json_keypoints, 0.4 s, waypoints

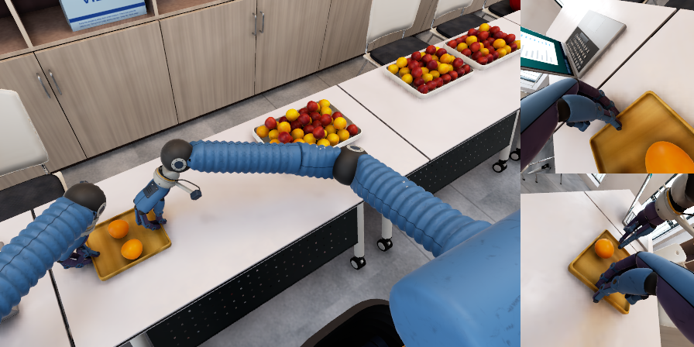R 726 201 770, 0 0 -100, 0 100 0, 6, tips 14 29 144, 23 49 142, 6 49 142, -9 36 57. L 725 399 770, 0 -18 -98, 0 -98 18, 6, tips 14 -27 144, 23 -47 142, 5 -47 142, -9 -35 59. Camera 127 282 1659, 52 -37 -77, -55 -84 4
{"right": {"points": [726.3, 201.5, 889.9, 726.1, 188.6, 769.9, 726.0, 214.1, 769.9], "thumb": [14.4, 28.6, 144.1], "index": [23.4, 49.0, 142.4], "middle": [5.5, 49.3, 142.4], "ring": [-8.7, 35.9, 57.5]}, "left": {"points": [724.3, 420.6, 888.1, 724.9, 386.7, 772.3, 724.8, 411.9, 767.7], "thumb": [14.0, -26.8, 144.3], "index": [22.6, -47.4, 142.5], "middle": [5.4, -47.4, 141.7], "ring": [-8.9, -34.9, 58.5]}}

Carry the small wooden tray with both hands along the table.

{"right": {"points": [726.7, 201.5, 889.4, 726.4, 181.3, 769.4, 726.3, 221.0, 769.3], "thumb": [14.4, 20.2, 144.6], "index": [23.9, 59.5, 141.8], "middle": [6.1, 59.0, 141.9], "ring": [-8.7, 34.4, 61.5]}, "left": {"points": [724.3, 420.5, 886.2, 724.7, 379.7, 771.6, 724.6, 418.7, 764.6], "thumb": [14.4, -18.9, 144.9], "index": [22.9, -59.2, 142.1], "middle": [6.4, -58.6, 141.7], "ring": [-8.9, -33.7, 62.8]}}
